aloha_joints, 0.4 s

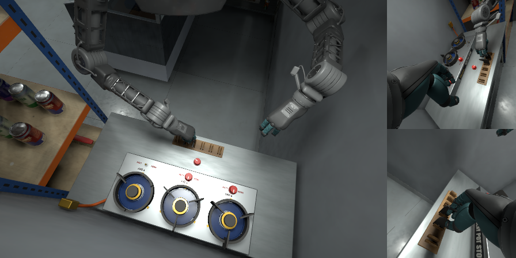R joints 19 26 -54 97 45 -53 -25, 411 -7 84, 0 0 -100, 34 94 0, 14, tips 15 32 124, 24 62 125, 6 61 125, -10 40 66. L joints 22 61 -23 113 79 -69 -30, 486 286 313, 3 7 -100, -52 85 5, 36, tips 15 -22 124, 24 -72 126, 7 -72 126, -10 -40 66. Torso joints 529. Base. Camera 744 -35 917, -41 7 -91, 8 100 4
[0.379, 1.066, -0.403, 1.968, 1.373, -1.210, -0.518, 0.37, 0.015, -0.022, 0.124, 0.024, -0.072, 0.126, 0.007, -0.072, 0.126, -0.010, -0.040, 0.066, 0.333, 0.462, -0.946, 1.687, 0.792, -0.916, -0.433, 0.15, 0.015, 0.032, 0.124, 0.024, 0.062, 0.125, 0.006, 0.061, 0.125, -0.010, 0.040, 0.066, 0.529, 0.000, 0.000, 0.000]

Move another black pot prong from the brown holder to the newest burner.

[0.379, 1.066, -0.403, 1.968, 1.373, -1.210, -0.518, 0.37, 0.015, -0.021, 0.124, 0.024, -0.072, 0.126, 0.007, -0.072, 0.126, -0.010, -0.041, 0.066, 0.314, 0.449, -0.955, 1.624, 0.797, -0.853, -0.467, 0.03, 0.015, 0.038, 0.124, 0.024, 0.057, 0.125, 0.006, 0.053, 0.126, -0.010, 0.041, 0.065, 0.530, 0.000, 0.000, 0.000]
